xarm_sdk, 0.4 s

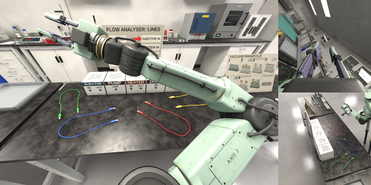R 491 331 1253, 4 96 29, 45 -27 85, 30. Base. Head 14 39. Camera 239 20 1273, 75 18 -63, 24 -97 0
arm.set_servo_cartesian([490.6, 330.9, 1253.0, 71.4, -26.4, -174.1])
arm.set_gripper_position(209)
base.move(0.0, 0.0, 0.0)
head.move(13.7, 39.0)

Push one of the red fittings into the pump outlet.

arm.set_servo_cartesian([576.2, 257.0, 1154.4, 94.4, -67.0, -215.1])
base.move(-0.1, 0.0, 0.0)
